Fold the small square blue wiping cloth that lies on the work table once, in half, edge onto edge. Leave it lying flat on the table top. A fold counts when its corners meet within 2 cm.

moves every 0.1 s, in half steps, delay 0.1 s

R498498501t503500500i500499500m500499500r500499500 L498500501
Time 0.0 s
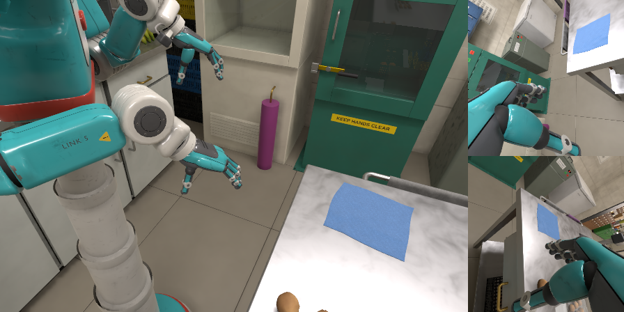C537 R494578339500600500594500535063t510492581i514569582m503570583r492570580l481569568e432542305 L488555386500600500406500465063t510508581i514431582m503430583r492430580l481431568e437551406

Rt503503501i500497501m500496500r500498500
Ri500488502r500498500
Ri501479502
Ri501479501 L496498501
Rt500501500i500483499
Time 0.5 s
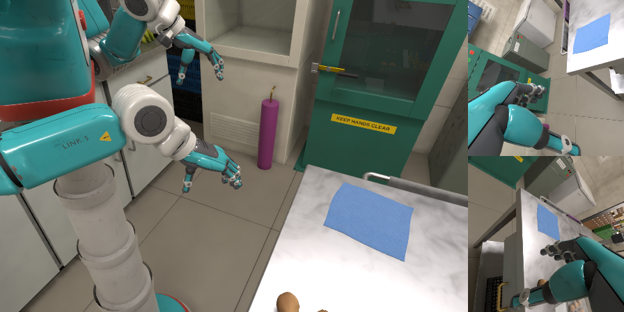C537 R494578339500600500594500535053t513495582i515550585m503566583r492568580l481569568e432542305 L488555386500600500406500465063t510508581i514431582m503430583r492430580l481431568e437551406

Ri499486498
hold
hold
hold
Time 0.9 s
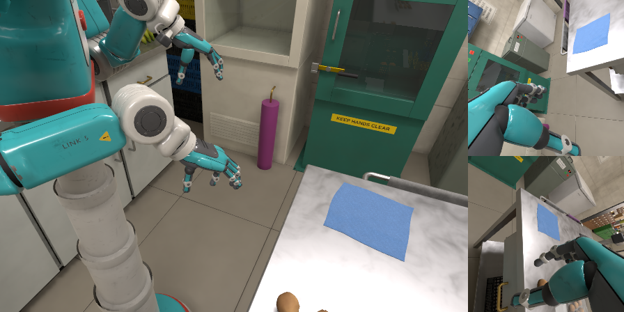C537 R494578339500600500594500535045t513496582i514536583m503566583r492568580l481569568e432542305 L488555386500600500406500465063t510508581i514431582m503430583r492430580l481431568e437551406

hold
hold
R495498503
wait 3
R516486511500512500500 L496500507
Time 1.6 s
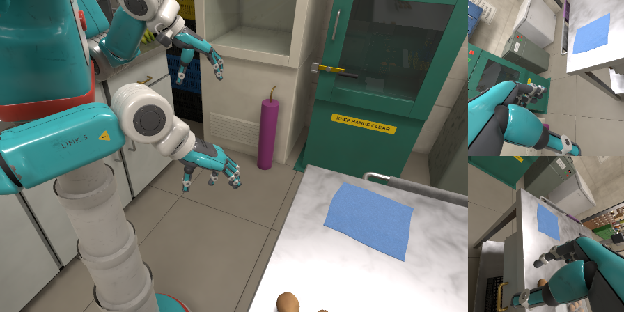C537 R494578339500600500594500535045t513496582i514536583m503566583r492568580l481569568e431542305 L488555386500600500406500465063t510508581i514431582m503430583r492430580l481431568e437551406

R540472522500526500500 L494498515e501500517
R563458534500532500500 L490498522e501500527
R578448541500532500500 L489500526e498500529
R584444542500532500500 L489500526
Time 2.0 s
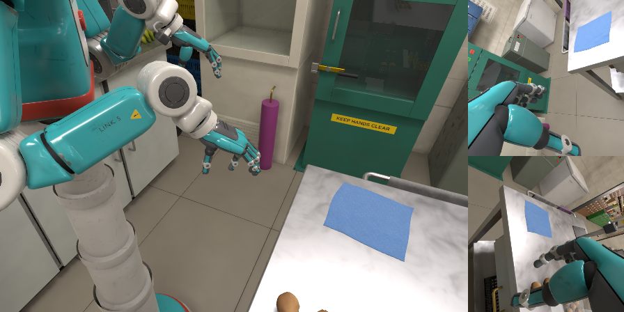C537 R506570345499600500599501515045t513496582i514536583m503566583r492568580l481569568e445550315 L487555390500600500406500465063t510508581i514431582m503430583r492430580l481431568e437552411

R586442543500532500500 L489498526
R584442542500532500500 L487498525
R584440542500532500500 L487498525
R584440542500532500500 L486500527
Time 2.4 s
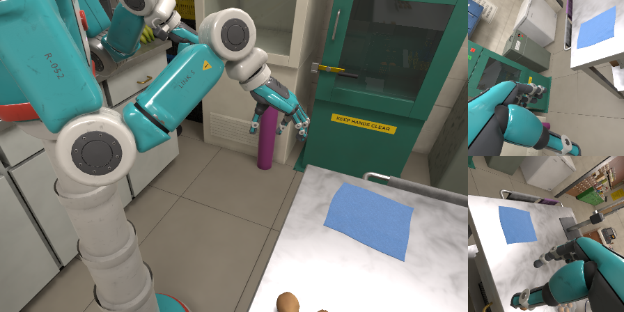C537 R524559354498600500600502492045t513496582i514536583m503566583r492568580l481569568e467549330 L485555395500600500406500465063t510508581i514431582m503430583r492430580l481431568e434552415

R585440545500530500500 L488500528
R585442545500530500500e591430555 L489500526
R583442544501532498500e586414543 L487498525
R583442538501532498500e574404548 L487498523
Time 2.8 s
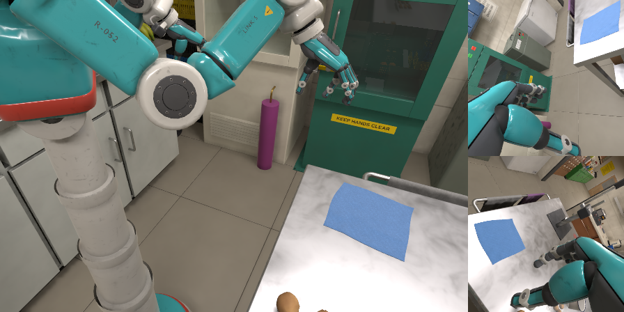C537 R542547363498600500595502470045t513496582i514536583m503566583r492568580l481569568e486536342 L483555401500600500406500465063t510508581i514431582m503430583r492430580l481431568e431552418

R581444537500530500500 L487498523
R565454533500530500500 L490500520
R545466525500528500500 L491500516
R521480512500520500500 L493500509
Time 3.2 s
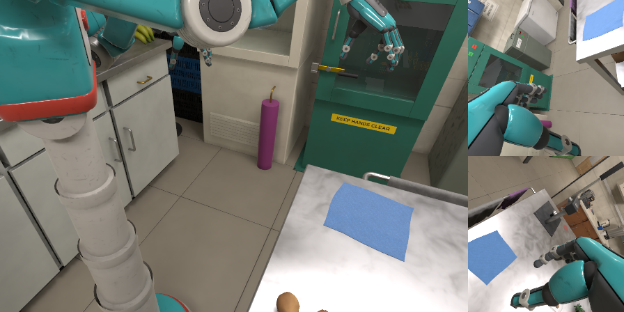C537 R557537370498600501586502450045t513496582i514536583m503566583r492568580l481569568e495514354 L481555405500600500406500465063t510508581i514431582m503430583r492430580l481431568e429552421

hold
R495498496
hold
hold
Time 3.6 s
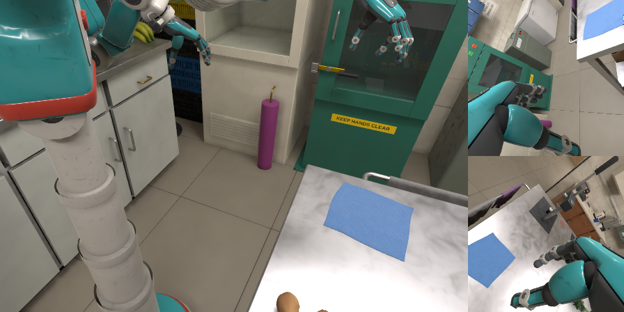C537 R559536371498600501584502446045t513496582i514536583m503566583r492568580l481569568e496509356 L481555405500600500406500465063t510508581i514431582m503430583r492430580l481431568e428552421

hold
hold
L496498501
hold
L494498498
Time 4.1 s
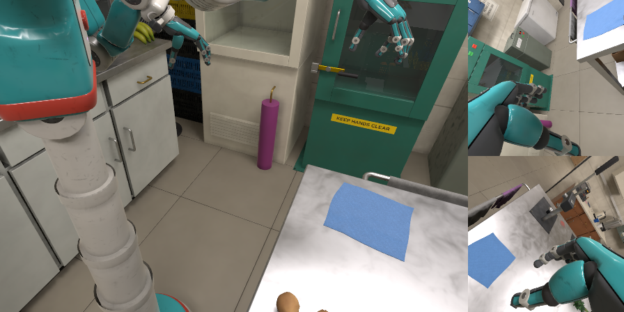C537 R559537371498600501584502446045t513496582i514536583m503566583r492568580l481569568e496509356 L481555405500600500406500465063t510508581i514431582m503430583r492430580l481431568e428552421

hold
hold
L498500499
Le500502494
R492502498 L498502499
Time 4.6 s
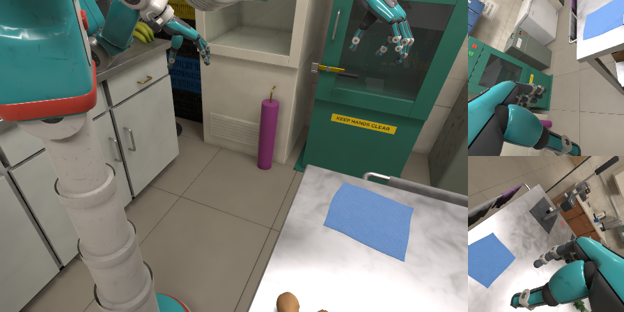C537 R559537371498600501584503446045t513496582i514536583m503566583r492568580l481569568e496509356 L481555405500600500406500465063t510508581i514431582m503430583r492430580l481431568e428552421

R492508498e499506502 L498510499e500512492
R492518498e501516502 L496518499e502522492
R494526498e501526502 L496526499e503532490
R495532496e501534502 L498532499e502538492
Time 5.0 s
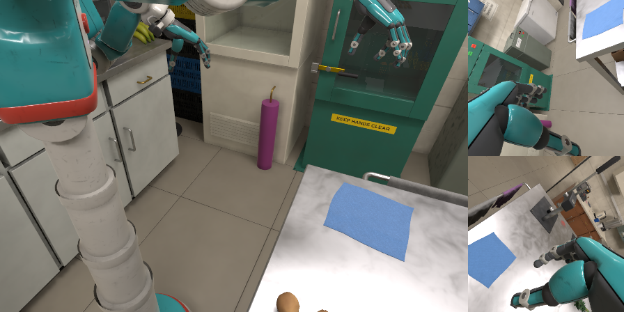C537 R559540371498600501584503446045t513496582i514536583m503566583r492568580l481569568e496513356 L481557405500600500406500465063t510508581i514431582m503430583r492430580l481431568e427556419

R494540498e501542502 L498540499e502542492
R492546498e501546502 L498548499e498546493
R492554498e499550502 L496554499e493546494
R492552498e499548502 L496550499e495546495
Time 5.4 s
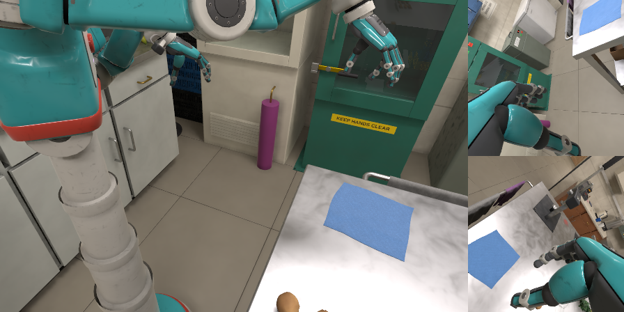C537 R559549371498600501584503446045t513496582i514536583m503566583r492568580l481569568e496523356 L481567405500600500406500465063t510508581i514431582m503430583r492430580l481431568e426566418

R494544498e502544501 L498544499e501544496
R495538496e502542501 L498542499e504544495
R495540496e501544502 L498542499e504544495
R494542498e501544502 L498542499e503544497
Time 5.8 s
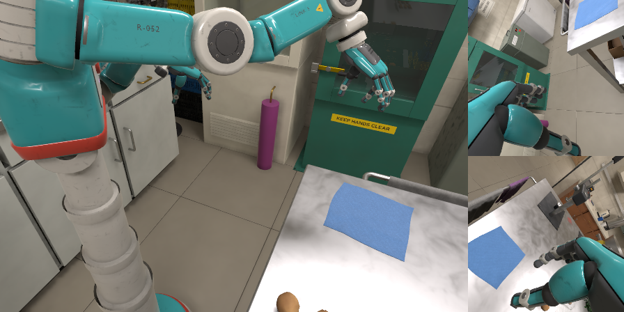C537 R559559371498600501584502446045t513496582i514536583m503566583r492568580l481569568e496534356 L481577405500600500406500465063t510508581i514431582m503430583r492430580l481431568e425575417

R492544498e502544501 L498542501e503544497
R492542498e502544501 L496542501e503544497
R494542498e501544502 L496542499e503544497
R494540498e501542502 L498542499e505544497
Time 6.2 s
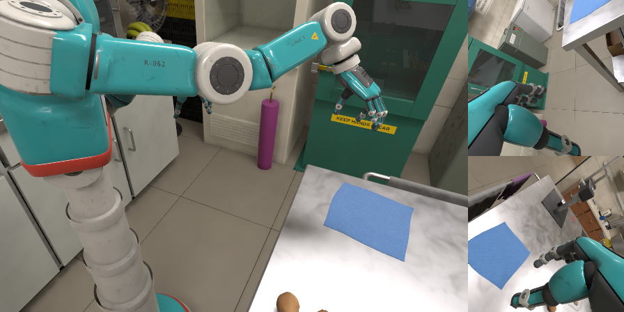C537 R559568371498600501584503446045t513496582i514536583m503566583r492568580l481569568e496544356 L481586405500600500406500465063t510508581i514431582m503430583r492430580l481431568e425585416

R494542498e502544501 L498544499e503544497
R494542498e502544501 L498542499e504544495
R494540498e503542503 L498540499e505544495
R494542498e503544503 L498542499e503544497
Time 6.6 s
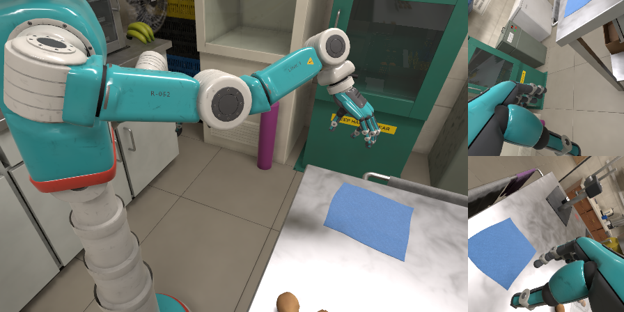C537 R559577371498600501584503446045t513496582i514536583m503566583r492568580l481569568e496554356 L481595405500600500406500465063t510508581i514431582m503430583r492430580l481431568e425594415

R494542498e503544503 L496542499e503544497
R496540499e503542503 L496542499e505544497
R496542499e503544503 L498544499499500502500e505544497
R494544498e502546501 L498548499e504544499
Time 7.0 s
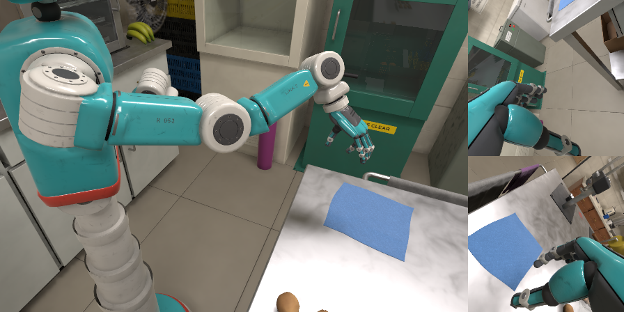C537 R559586371498600501584502447045t513496582i514536583m503566583r492568580l481569568e497564356 L481604405500600500406500465063t510508581i514431582m503430583r492430580l481431568e425603414

R494540498e504546501 L498546499499500502500e504544499
R494540498e504544501 L498544499e506544500
R496540499e503544503 L498544499499500502500e506544502
R496544499e503546503 L498548499e502544501
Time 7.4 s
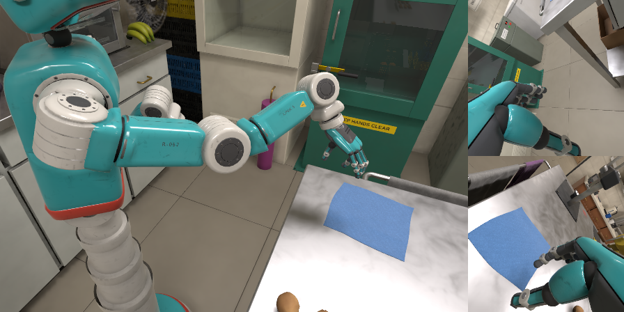C537 R558595371498600501584502447045t513496582i514536583m503566583r492568580l481569568e497575356 L481614405499600500406499465063t510508581i514431582m503430583r492430580l481431568e425612414

R496544499e503546503 L498550499499500502500e502544501
R494542498e503546503 L498550499499500502500e502544501
R494540498e503544503 L498546499499500502500e504544501
R496538499e503544503 L498544499498500501500e504542499
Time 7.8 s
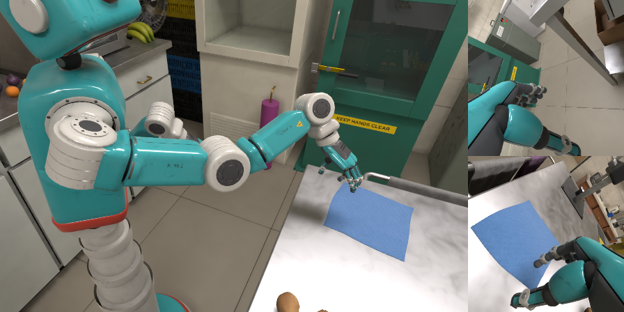C537 R558604371498600501584503446045t513496582i514536583m503566583r492568580l481569568e497586357 L481624405497600499406497465063t510508581i514431582m503430583r492430580l481431568e425622415

R496540499e503544503 L498544499498500501500e504544499
R496538499e503544503 L498544499499500502500e506544500
R496534499e505542504 L498540499499500502500e510544501
R496526499e505538504 L498532499499500502500e515542500
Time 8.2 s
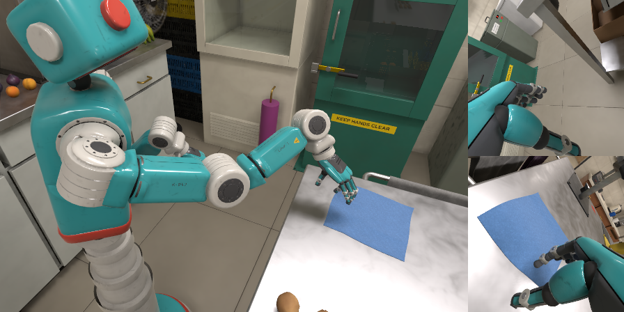C537 R558613371498600501584503446045t513496582i514536583m503566583r492568580l481569568e498596357 L481634405496600498406495465063t510508581i514431582m503430583r492430580l481431568e426631414

R496518499e503526503 L496524499499500502500e511530499
R496510499e501514502 L498514499e504514499
hold
hold
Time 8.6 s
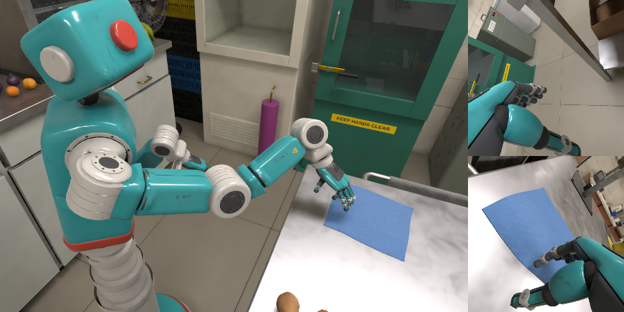C537 R558616371498600501584502447045t513496582i514536583m503566583r492568580l481569568e498600357 L481638405495600498406494465063t510508581i514431582m503430583r492430580l481431568e427635414

hold
R499502498
R501506498499502498500
R503508497
